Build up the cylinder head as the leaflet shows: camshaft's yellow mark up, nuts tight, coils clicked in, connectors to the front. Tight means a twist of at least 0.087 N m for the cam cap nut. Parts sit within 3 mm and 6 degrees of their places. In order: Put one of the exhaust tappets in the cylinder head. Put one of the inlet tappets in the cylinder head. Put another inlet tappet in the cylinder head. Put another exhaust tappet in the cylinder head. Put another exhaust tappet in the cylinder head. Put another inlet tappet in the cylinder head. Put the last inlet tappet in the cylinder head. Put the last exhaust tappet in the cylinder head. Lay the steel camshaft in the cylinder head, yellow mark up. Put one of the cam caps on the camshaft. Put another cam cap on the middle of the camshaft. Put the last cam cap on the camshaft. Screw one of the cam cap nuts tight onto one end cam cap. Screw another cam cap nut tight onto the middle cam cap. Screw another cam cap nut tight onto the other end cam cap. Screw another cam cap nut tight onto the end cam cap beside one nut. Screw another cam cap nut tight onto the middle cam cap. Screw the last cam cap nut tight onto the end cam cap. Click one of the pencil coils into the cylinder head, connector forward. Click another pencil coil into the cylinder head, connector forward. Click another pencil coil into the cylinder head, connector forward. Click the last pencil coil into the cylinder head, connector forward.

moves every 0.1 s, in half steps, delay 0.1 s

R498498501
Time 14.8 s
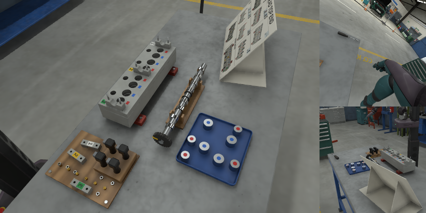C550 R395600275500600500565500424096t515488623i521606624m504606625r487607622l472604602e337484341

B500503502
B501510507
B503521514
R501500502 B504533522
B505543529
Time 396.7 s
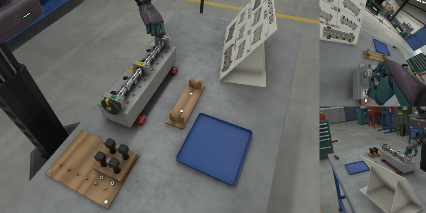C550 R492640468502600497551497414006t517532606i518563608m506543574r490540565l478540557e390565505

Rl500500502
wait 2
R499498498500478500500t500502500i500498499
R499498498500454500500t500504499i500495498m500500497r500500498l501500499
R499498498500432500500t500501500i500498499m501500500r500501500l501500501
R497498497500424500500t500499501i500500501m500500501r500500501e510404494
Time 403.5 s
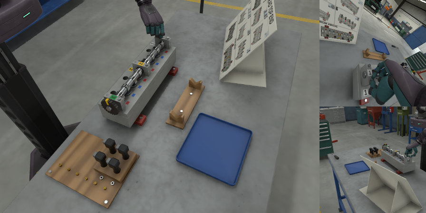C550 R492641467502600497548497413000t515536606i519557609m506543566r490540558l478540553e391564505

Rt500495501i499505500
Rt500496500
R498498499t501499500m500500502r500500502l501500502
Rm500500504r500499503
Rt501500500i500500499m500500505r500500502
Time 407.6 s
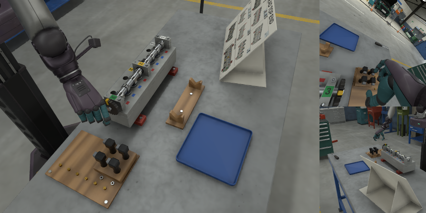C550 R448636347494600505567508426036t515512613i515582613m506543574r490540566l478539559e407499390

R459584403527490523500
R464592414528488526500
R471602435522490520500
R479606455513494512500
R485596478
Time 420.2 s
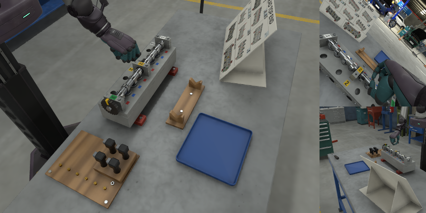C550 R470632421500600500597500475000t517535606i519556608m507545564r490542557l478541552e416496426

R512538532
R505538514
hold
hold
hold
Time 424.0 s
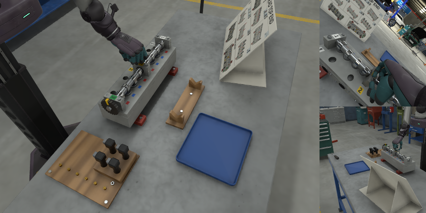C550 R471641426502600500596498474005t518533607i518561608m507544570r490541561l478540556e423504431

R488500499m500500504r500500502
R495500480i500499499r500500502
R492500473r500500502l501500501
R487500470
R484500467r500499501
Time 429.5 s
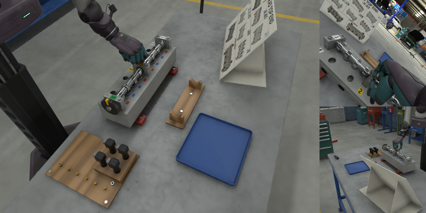C550 R471641426505600499596495474005t518533606i518561608m507544574r490540565l479540559e423505431

R488500497
R493498478i500499500
R493498471i500499500
R488498466
R484498465
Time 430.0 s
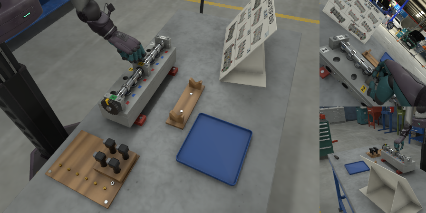C550 R470641426505600498597495474006t518533606i518564609m507544574r490540565l479540559e423505429

R504500470i500496498
R529500483i500496498
R535500499i500499500
R521500514
R507498522i500501500
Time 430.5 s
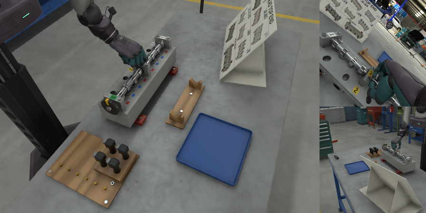C550 R473642422504600499596496474004t517533607i518560607m507544574r490540565l479540559e424505428

R504496526
R509498529i500501500
R511498528t503501499
R492498525
R467498516t502502498
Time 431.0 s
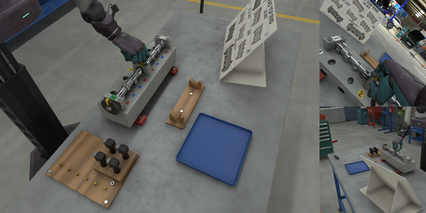C550 R475641428505600499596495474006t518532607i518561608m507544574r490540565l479540559e424506433

R461496500t500501500
R473496485
R488498476
R492500473t499500500
R488500468
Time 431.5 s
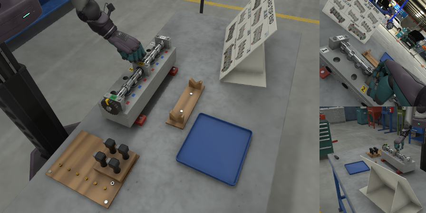C550 R470641428505600499597495474004t518533606i519561607m507544574r490540565l479540559e423505431

R485500461i499501501
R503498457
R524500455
R526498463
R517498475i498506503
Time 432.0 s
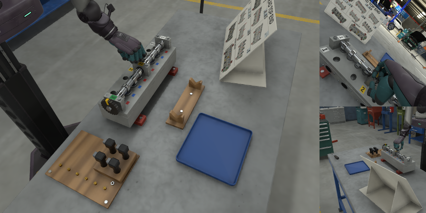C550 R472641426505600499597495476002t517533606i519557606m507544574r490540565l479540559e424505428

R508498510i499502501
R507500531
R509498535
R508498531t502500500
R493496527t504501499
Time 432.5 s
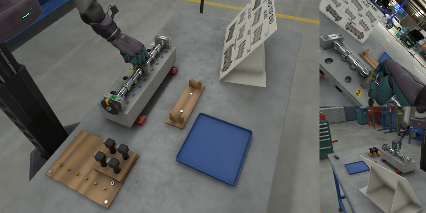C550 R474641427505600499596495474006t516531607i518561608m507544574r490540565l479540559e423506432

R469498515t503502499
R461500500
R473498485t500500501
R488500476t499500500
R492498473
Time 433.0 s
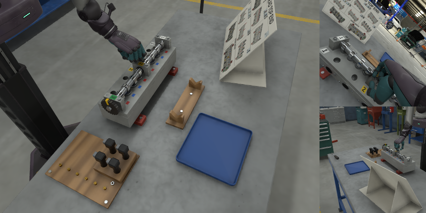C550 R470641428505600499597495474005t518533607i518562608m507544574r490540565l479540559e423505432

R486500467
R485498461
R503498455i499500500
R524498455
R526498463
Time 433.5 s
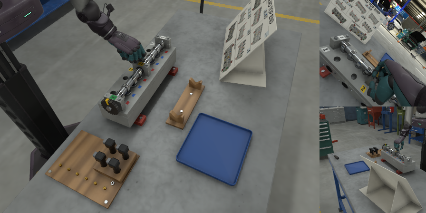C550 R471642427504600499597496476003t517533606i519558607m507544574r490540565l479540559e423505429

R516496477
R508498518
R506500533
R508500533
R509498529t503500500
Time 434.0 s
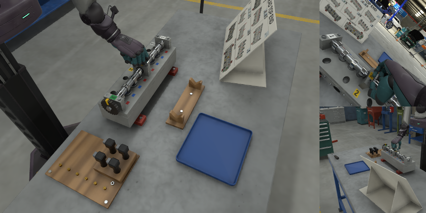C550 R473641424504600499596495473005t514532607i518561608m507544574r490540565l479540559e424506431

R492498525t505501499
R469498515
R461498500t501501499
R473496485t499501500
R488500476
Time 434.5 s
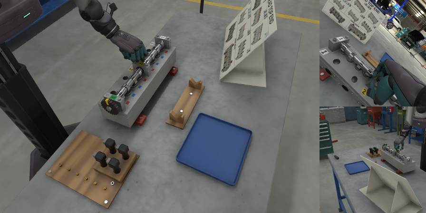C550 R470641429505600499596495474005t519533606i518561608m507544574r490540565l479540559e423505433

R492500473t499500500
R486500467
R482500464
R495498472
R509498482
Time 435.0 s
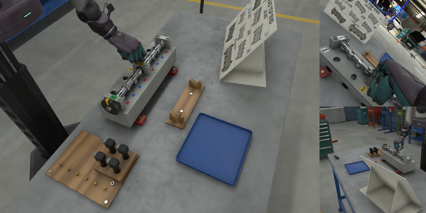C550 R470641428505600499597495476005t517533606i519561608m507544574r490540565l479540559e423504430

R510498484
R508496486
hold
hold
hold
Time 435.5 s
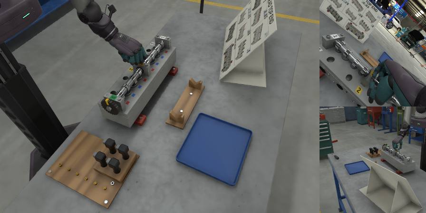C550 R472641424505600499596495474005t517533606i518561608m507544574r490540565l479540559e423505430

hold
hold
R505500483
R511502474
R510502484
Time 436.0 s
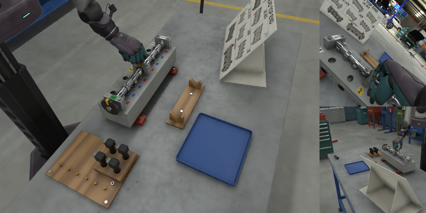C550 R473641424504600499596495474005t517532606i518561608m507544574r490540565l479540559e423505429

R505500503
R503498521
R506498526t501501500
R511498528
R511498528t503502499
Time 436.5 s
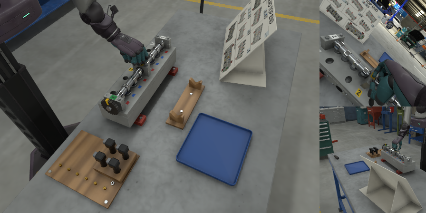C550 R473641425504600499596495474006t516531607i518561608m507544574r490540565l479540559e424506432

R490498522t502503499
R463498515t501502499
R459496500t500500499
R475498485t499499500
R490500475
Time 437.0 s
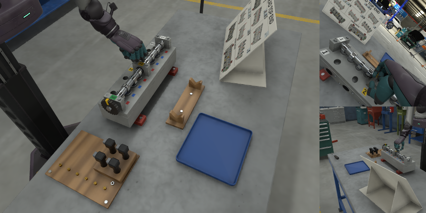C550 R470641429505600499596495474004t518534606i518561608m507544574r490540565l479540559e423505434

R494500474
R487500470
R484498465
R502498459
R523500458
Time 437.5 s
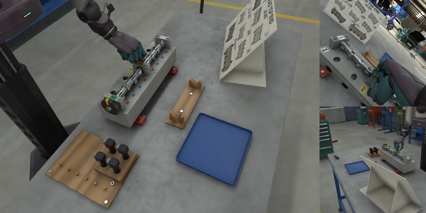C550 R470641428505600499597495476004t517533606i519561607m507544574r490540565l479540559e423505430

R525500467i499502501
R516498479i498505502
R509496515
R507498531
R510498534
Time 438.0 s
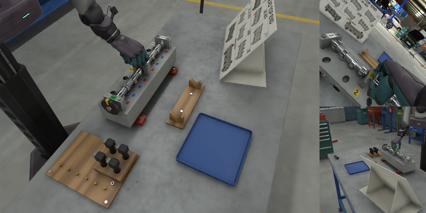C550 R473641423505600499596495473005t516532607i518561608m507544574r490540565l479540559e424506430

R510498532t503501500i500499500
R493498525t504502499i500499500
R467500514t502502499
R461498500
R473498485t500499500
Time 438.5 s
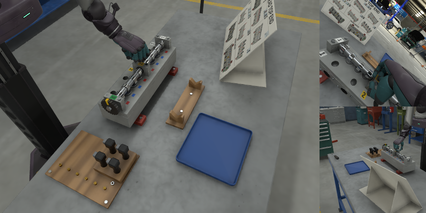C550 R472642429505600499596495474004t518533606i518561608m507544574r490540565l479540559e423505434

R488498476
R492500473
R487500470
R484500465
R504498460
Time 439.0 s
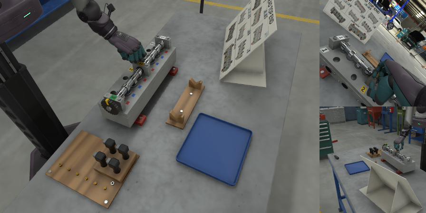C550 R470641428505600499597495475005t518532606i519561607m507544574r490540565l479540559e423505431

R523498458i499501501
R525498467
R515498481i498505502
R508498518t499501500i499501500
R506500533
